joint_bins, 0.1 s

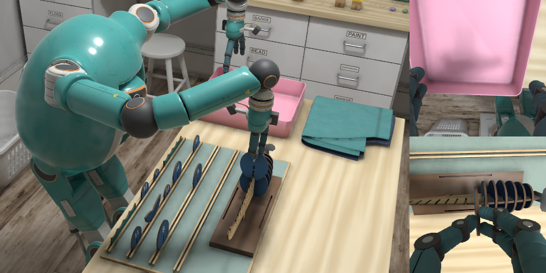R joints 108 55 -62 70 97 -105 -51, 584 -203 199, -2 7 -100, -3 100 7, 0, tips 0 -7 145, 12 8 146, -12 8 147. L joints 78 85 -28 124 -71 109 -28, 373 287 189, 1 0 -100, 0 -100 0, 126, tips 0 75 145, 12 -74 147, -12 -74 147. Torso joints 439. Base. Camera 830 -1384 1062, -25 78 -57, 94 33 4

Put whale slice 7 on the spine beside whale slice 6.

125 128 128 130 127 130 129 0 128 128 128 128 128 128 128 128 128 128 128 128 128 128 128 128 255 128 128 128 128 128 128 128 128 128 128 128 128 128
